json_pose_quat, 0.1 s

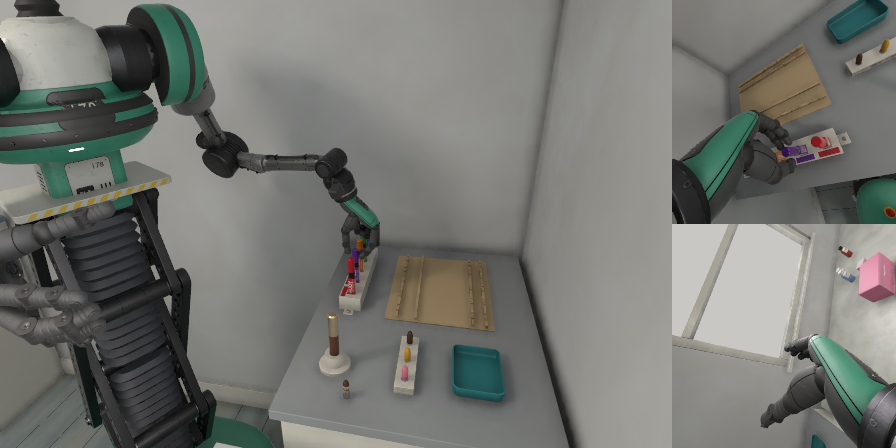R 535 -148 435, 59 79 17, 79 -53 -31, 96, tips 15 -12 123, 21 106 124, 4 106 125, -13 107 122, -28 104 102. L 308 447 114, -19 -18 -96, -70 -67 26, 20, tips 16 -30 124, 24 -65 125, 6 -65 125, -9 -40 61, -21 -38 55. Base. Camera 931 -231 610, -65 64 -42, 71 70 -4
{"right": {"position": [0.535, -0.148, 0.435], "rotation": [0.446, -0.613, -0.194, -0.623], "gripper": 0.096, "thumb": [0.015, -0.012, 0.123], "index": [0.021, 0.106, 0.124], "middle": [0.004, 0.106, 0.125], "ring": [-0.013, 0.107, 0.122], "little": [-0.028, 0.104, 0.102]}, "left": {"position": [0.308, 0.447, 0.114], "rotation": [0.123, 0.911, -0.389, -0.051], "gripper": 0.020, "thumb": [0.016, -0.030, 0.124], "index": [0.024, -0.065, 0.125], "middle": [0.006, -0.065, 0.125], "ring": [-0.009, -0.040, 0.061], "little": [-0.021, -0.038, 0.055]}, "base": [0.000, 0.000, 0.000]}

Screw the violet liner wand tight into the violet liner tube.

{"right": {"position": [0.535, -0.149, 0.435]}, "left": {"position": [0.309, 0.447, 0.115], "rotation": [0.135, 0.982, -0.129, -0.020], "gripper": 0.012, "thumb": [0.015, -0.034, 0.124], "index": [0.024, -0.059, 0.125], "middle": [0.007, -0.061, 0.125], "ring": [-0.010, -0.040, 0.066], "little": [-0.021, -0.039, 0.060]}}
